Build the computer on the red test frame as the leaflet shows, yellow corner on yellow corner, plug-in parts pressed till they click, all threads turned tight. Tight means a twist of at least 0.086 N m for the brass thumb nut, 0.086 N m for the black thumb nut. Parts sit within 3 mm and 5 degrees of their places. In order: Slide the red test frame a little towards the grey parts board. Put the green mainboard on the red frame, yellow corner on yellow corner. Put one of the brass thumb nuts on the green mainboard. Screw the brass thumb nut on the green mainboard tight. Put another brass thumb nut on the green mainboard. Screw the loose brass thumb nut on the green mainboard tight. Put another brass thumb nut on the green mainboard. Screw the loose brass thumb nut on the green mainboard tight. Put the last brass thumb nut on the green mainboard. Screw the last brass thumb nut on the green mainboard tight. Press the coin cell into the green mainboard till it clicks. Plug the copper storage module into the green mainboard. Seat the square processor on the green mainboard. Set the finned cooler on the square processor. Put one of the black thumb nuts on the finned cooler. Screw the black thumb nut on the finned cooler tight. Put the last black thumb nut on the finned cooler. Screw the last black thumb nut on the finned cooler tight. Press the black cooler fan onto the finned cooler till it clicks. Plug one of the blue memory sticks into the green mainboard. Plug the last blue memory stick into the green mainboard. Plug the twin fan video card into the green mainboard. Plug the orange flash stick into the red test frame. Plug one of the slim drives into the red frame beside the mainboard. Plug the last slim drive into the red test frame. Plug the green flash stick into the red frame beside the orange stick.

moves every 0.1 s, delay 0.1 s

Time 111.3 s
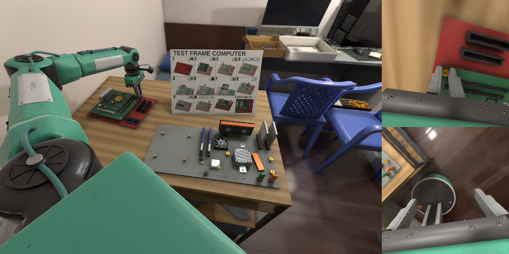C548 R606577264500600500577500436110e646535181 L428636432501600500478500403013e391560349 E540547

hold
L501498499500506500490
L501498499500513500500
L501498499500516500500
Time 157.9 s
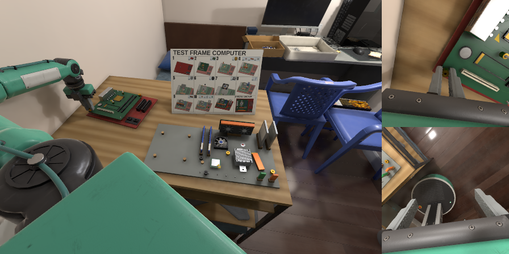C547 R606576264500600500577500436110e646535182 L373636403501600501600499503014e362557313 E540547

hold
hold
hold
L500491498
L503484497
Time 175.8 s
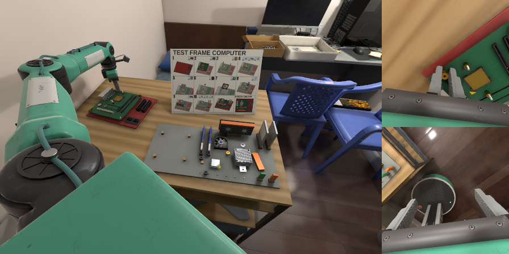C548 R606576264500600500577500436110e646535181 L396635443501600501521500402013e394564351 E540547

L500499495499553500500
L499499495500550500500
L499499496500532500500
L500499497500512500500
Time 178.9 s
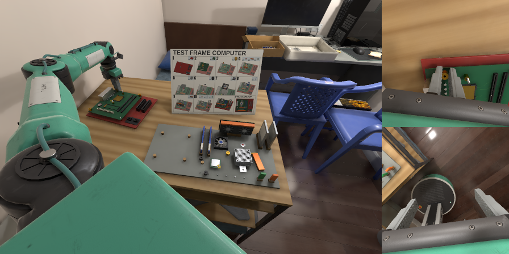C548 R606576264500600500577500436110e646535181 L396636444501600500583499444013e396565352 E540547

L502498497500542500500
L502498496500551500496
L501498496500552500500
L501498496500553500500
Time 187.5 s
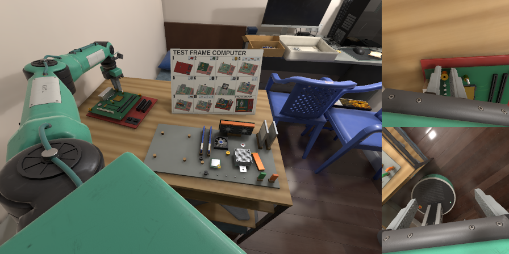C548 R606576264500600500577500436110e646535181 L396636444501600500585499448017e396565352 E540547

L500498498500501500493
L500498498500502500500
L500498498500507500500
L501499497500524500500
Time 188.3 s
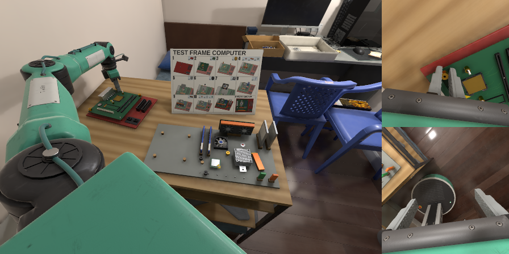C548 R606576264500600500577500436110e646535181 L396636444501600500548500412013e395565352 E540547

L500499495500553500500
L499499495500553500500
L499499496500549500500
L499499497500531500500
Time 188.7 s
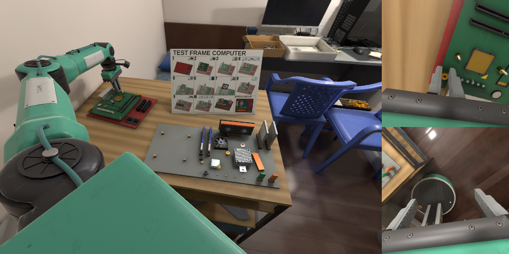C548 R606576264500600500577500436110e646535181 L396636443501600500473500404013e393564350 E540547

L500499498500512500500
hold
hold
L500499499500498500510
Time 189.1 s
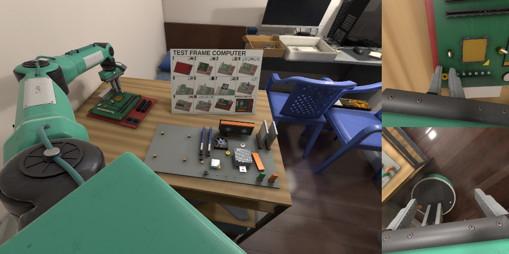C548 R606576264500600500577500436110e646535181 L396636442501600500447501415013e392565350 E540547

L500499499500493500504
L501499500500476500500
L501498501500458500500
L501498502500449500500e507499504
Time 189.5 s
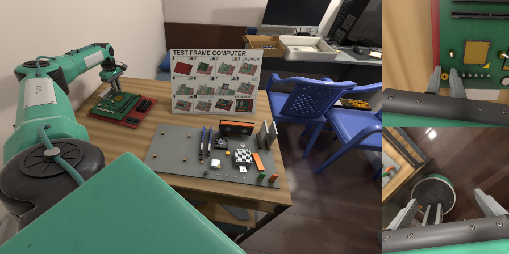C548 R606576264500600500577500436110e646535181 L396636442501600500461500408017e393565350 E540547

L500498502500447500500
L500497502500447500500
L499499501500447501500
L499499501500447501500
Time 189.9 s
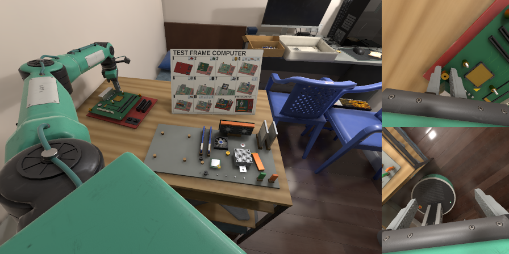C548 R606576264500600500577500436110e646535181 L396636444501600500534500406017e395565351 E540547

L498498501501451500500
L498498500501468500500
L499498498500488500500
hold
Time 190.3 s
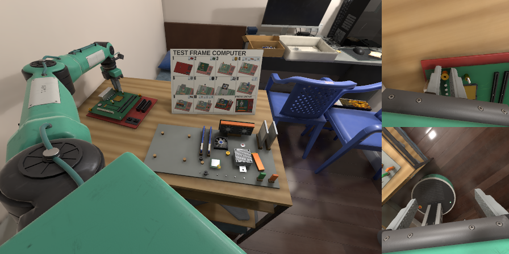C548 R606576264500600500577500436110e646535181 L396636445500600500584500446017e396565352 E540547

hold
L501498499500502500493
L501498499500507500500
L501499498500524500500e502497501
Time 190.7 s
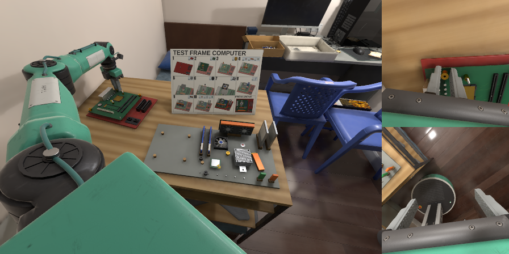C548 R606576264500600500577500436110e646535181 L396636444500600500585500447014e396565352 E540547

L502499497500542500500
L502499496500551500496
L502499496500553500500
L501499495500553500500
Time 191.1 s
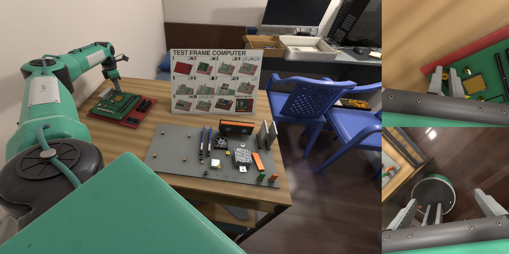C548 R606576264500600500577500436110e646535181 L396636444500600500548500412013e395565352 E540547

L501499495500553500500
L500499495500553500500
L499499496500549499500
L500499497499532500500
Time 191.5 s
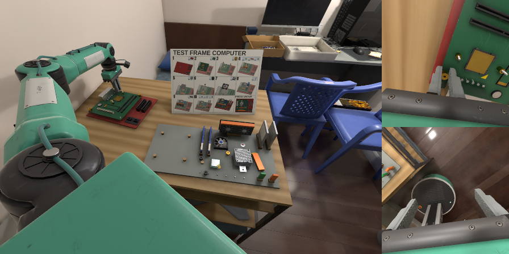C548 R606576264500600500577500436110e646535181 L397636443500600500473500404013e393565350 E540547

L500499498
L500499499500502500500
hold
hold
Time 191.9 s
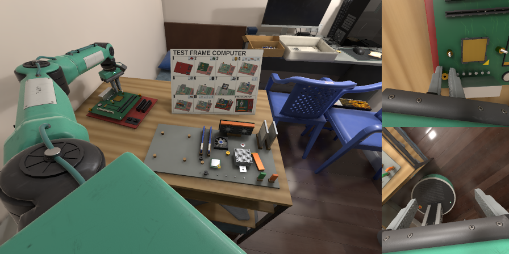C548 R606576264500600500577500436110e646535181 L396636442500600500447500415013e393565350 E540547

L500499499500498500510
L501499499500493500504
L501499500501476500500e502497502
L501498501501458500500
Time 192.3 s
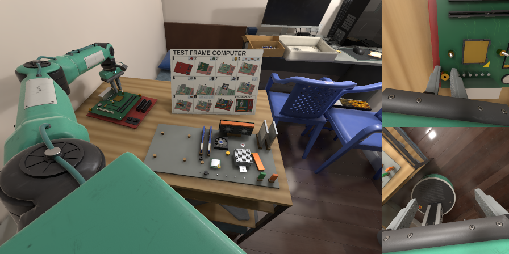C548 R606576264500600500577500436110e646535181 L397636442500600500454500411017e393565350 E540547

L500497502501448500500
L500498502500447500500
L500498502500447500500
L499499501500447500500
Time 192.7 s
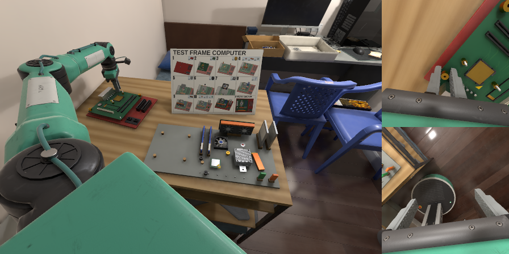C548 R606576264500600500577500436110e646535181 L396636444501600500525500403017e394564351 E540547

L499499501500447500500
L498498500500451500500
L499498500500469500500e505498502
L499498499501488500500
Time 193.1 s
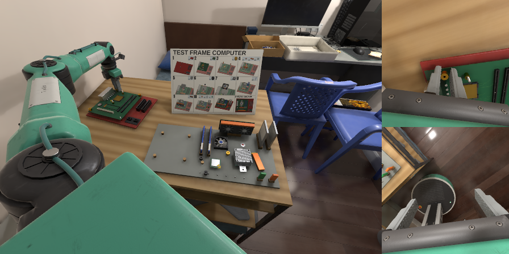C548 R606576264500600500577500436110e646535181 L396636444501600500583499444017e396565352 E540547

hold
L500498498500500500500
hold
hold
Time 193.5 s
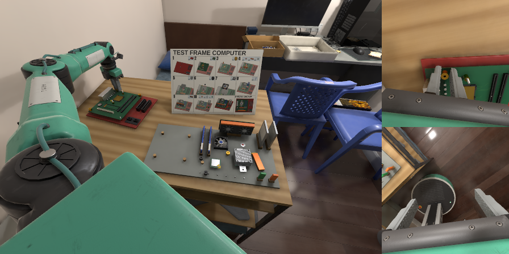C548 R606576264500600500577500436110e646535181 L396636444501600500585499448017e396564352 E540547

L500499499500502500493
L500499498500507500500
L501499497500524500500
L502499496500542500500
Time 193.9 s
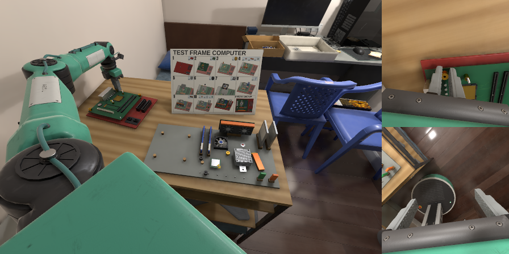C548 R606576264500600500577500436110e646535181 L396636444501600500576500435013e396565352 E540547

L502499496500551500496
L501499495500553500500
L501499495500553500500
L500499495500553500500
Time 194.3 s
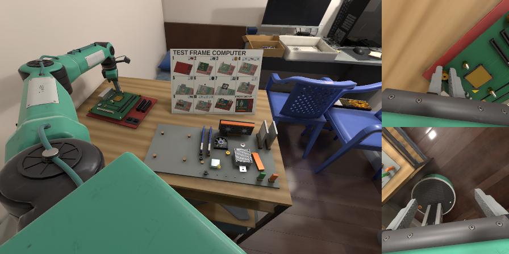C548 R606576264500600500577500436110e646535181 L396636443501600500521500402013e394565351 E540547

L500499495500553500500e498497499
L499499496500549500500
L499499497500531500500
L500499498500513500500
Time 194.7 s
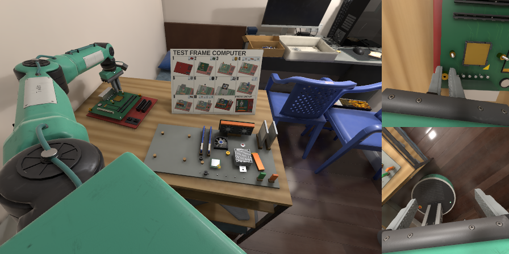C548 R606576264500600500577500436110e646535181 L396636442501600500452501413013e393564350 E540547

hold
hold
L500499499500497500510
L500499499500492500504
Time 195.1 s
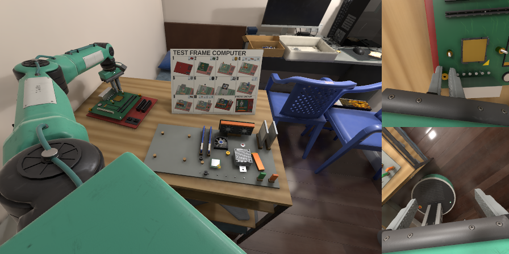C548 R606576264500600500577500436110e646535181 L396636442501600500447501415013e393564350 E540547

L500499500500476500500
L501498501500459500500
L501498502500449500500
L501498502500447500500
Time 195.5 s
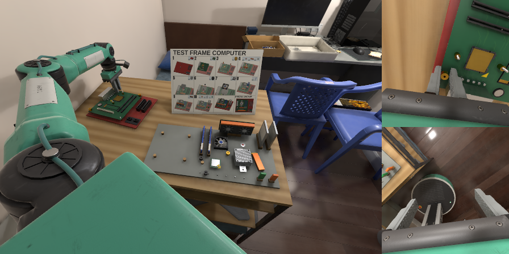C548 R606576264500600500577500436110e646535181 L397636443501600500487500401017e393564350 E540547

L500498502500447500500
L499498501500447501500e506500503
L498498501500447501500
L498498501501451500500
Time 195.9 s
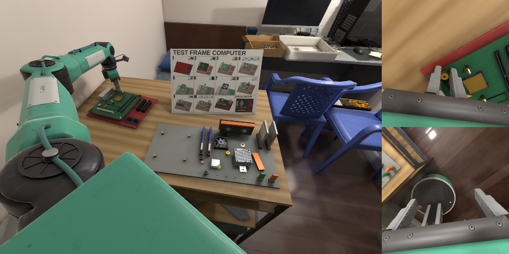C548 R606576264500600500577500436110e646535181 L396636444500600500567500426017e396565352 E540547

L499499500501468500500
hold
L500498499500498500500
hold
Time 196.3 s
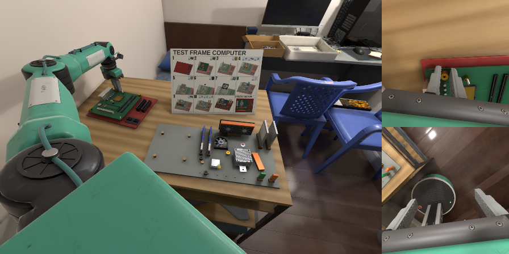C548 R606576264500600500577500436110e646535181 L396636445500600500585500448017e396565352 E540547

hold
L501498498500502500493
L501498497500507500500
L501498497500524500500
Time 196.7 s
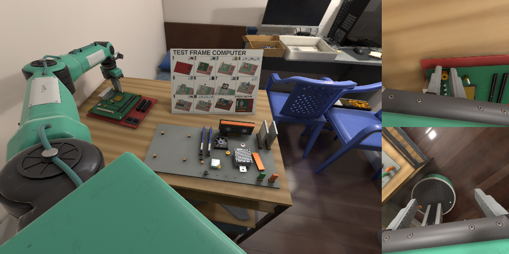C548 R606576264500600500577500436110e646535181 L396636445500600500584500446013e396565352 E540547

L502499496500542500500e500498501
L502499495500552500500e499496500
L501499495500553500496
L501499495499553500500
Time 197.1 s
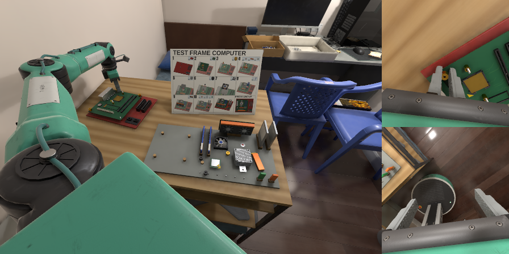C548 R606576264500600500577500436110e646535181 L396636444500600500539500408013e395564351 E540547

L500499495499553500500
L499499495500553500500
L499499495500550500500
L499499497500532500500
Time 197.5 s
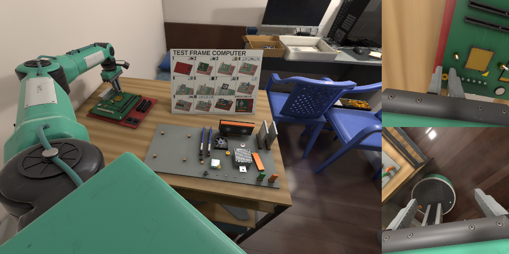C548 R606576264500600500577500436110e646535181 L396636442501600500464500407013e393564350 E540547

L500499498500512500500
hold
hold
L500499499500498500510
L500499499500493500504
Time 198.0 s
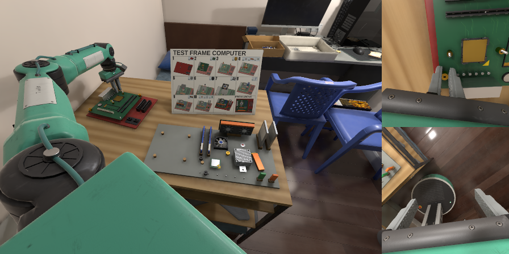C548 R606576264500600500577500436110e646535181 L396636442501600500448500415013e393564350 E540547

L500499500500476500500
L501498501500458500500
L501498502501449500500
L501498502501447500500e505499504
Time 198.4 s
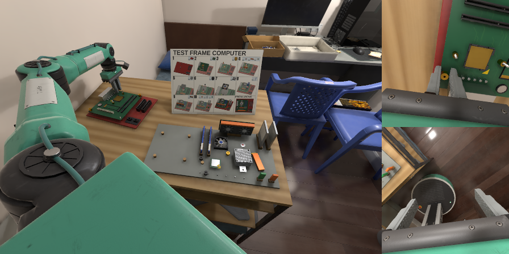C548 R606576264500600500577500436110e646535181 L396636442501600500478500402017e394565350 E540547

L499498502500447500500
L499497502500447500500
L498499501500447500500
L498499500500451500500
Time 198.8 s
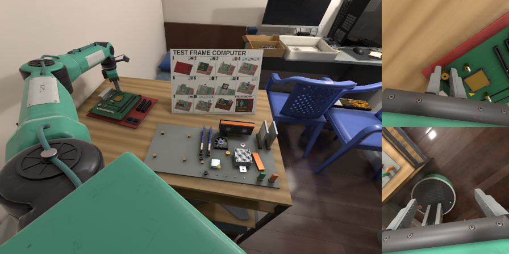C548 R606576264500600500577500436110e646535181 L396636444501600500552500415017e395565352 E540547

L499498499500469500500
L500498499500488500500
hold
hold
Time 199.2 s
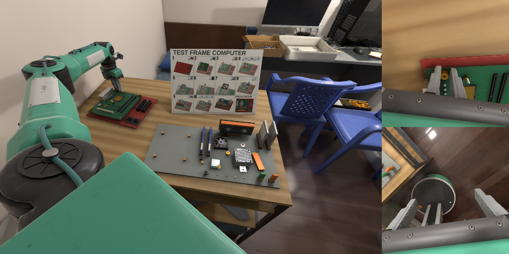C548 R606576264500600500577500436110e646535181 L396636444501600500585499447017e396565352 E540547

L500498498500502500493
L500498498500507500500
L501498498500524500500
L502498497500542500500e501497501
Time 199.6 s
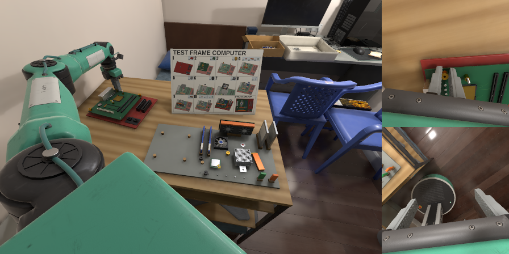C548 R606576264500600500577500436110e646535181 L396636444501600500583499444014e396565352 E540547

L502498496500551500500
L502498496500553500496
L501498496500553500500
L501498495500553500500
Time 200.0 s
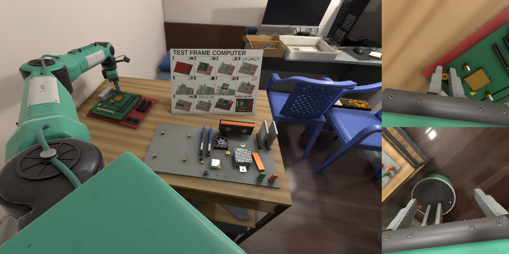C548 R606576264500600500577500436110e646535181 L396636443501600500530500405013e395564351 E540547

L500498495500553500500
L499498496500550500500
L500498497500532500500
L500498498
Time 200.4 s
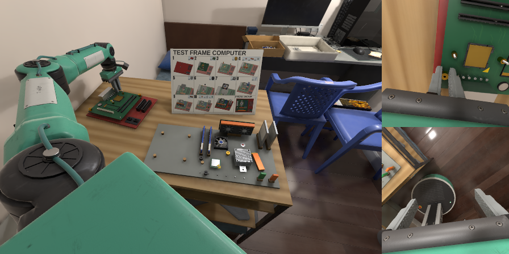C548 R606576264500600500577500436110e646535181 L396636442500600500457500410013e393565350 E540547

hold
hold
L500498499500498500510
L501498499500493500504
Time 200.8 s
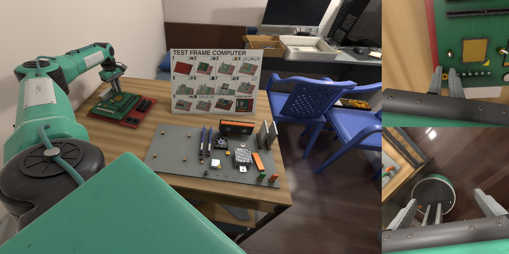C548 R606576264500600500577500436110e646535181 L396636442500600500448500415013e393565350 E540547

L501498500501476500500
L501499501501458500500e504498503
L500499501500449500500
L500498502500448500500
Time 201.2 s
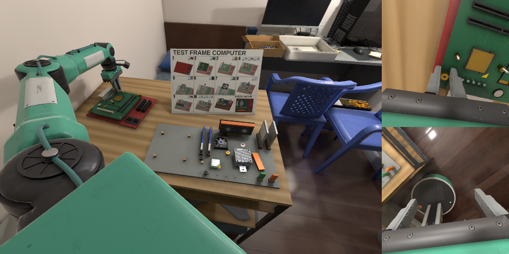C548 R606576264500600500577500436110e646535181 L397636443500600500487500401017e393564350 E540547

L499498502500447500500
L499498502501447500500
L499499501500447500500
L498499500500451500500
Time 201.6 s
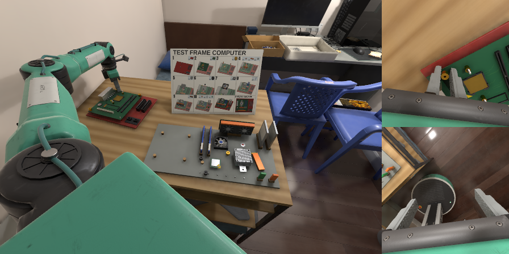C548 R606576264500600500577500436110e646535181 L396636444501600500559500420017e395565352 E540547

L499498500500468500500
hold
hold
hold
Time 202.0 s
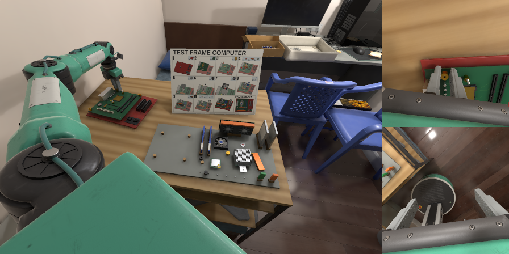C548 R606576264500600500577500436110e646535181 L396636445501600500585499447017e396565352 E540547

L500498498500502500493
L500499498500507500500
L501499497500524500500e501496500
L502499496500542500500
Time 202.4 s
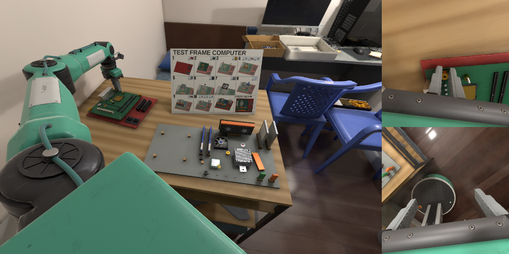C548 R606576264500600500577500436110e646535181 L396636444501600500576499435013e396565352 E540547

L502499495500551500496
L501499495500553500500
L501499495500554500500
L500499495500553500500
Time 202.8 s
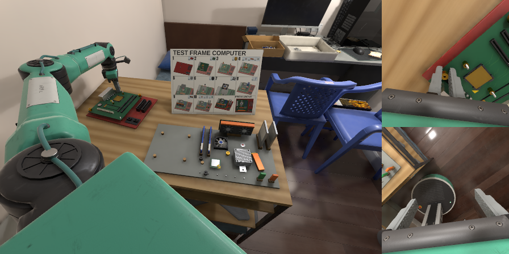C548 R606576264500600500577500436110e646535181 L397636443501600500521500402013e394565351 E540547

L499499495500553500500
L499499495500549500500
L499499497500532500500
L500499498500512500500
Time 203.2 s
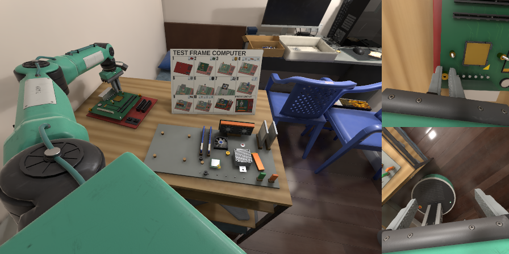C548 R606576264500600500577500436110e646535181 L396636442501600500451501413013e392565350 E540547

hold
hold
L500499499500498500510
L500499499500493500504
L501499500500476500500
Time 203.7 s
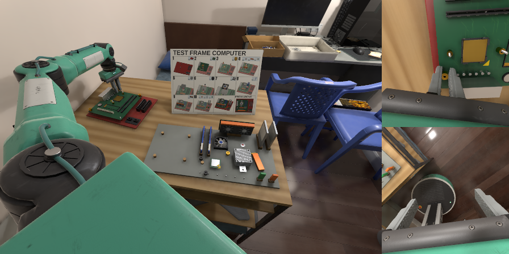C548 R606576264500600500577500436110e646535181 L396636442501600500448501414017e392565350 E540547

L501498501500458500500e506498505
L501498502500449500500
L500497502501447500500
L499498501500447500500
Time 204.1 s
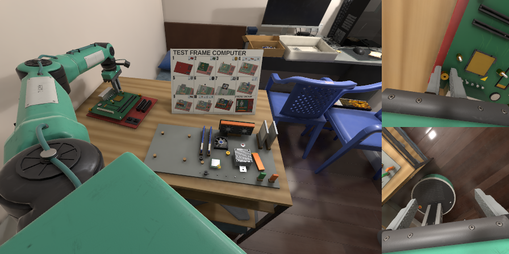C548 R606576264500600500577500436110e646535181 L397636443501600500506500400017e394564351 E540547

L498498501500447500500
L499499501500447500500
L499499501500451501500
L499498500500468500500
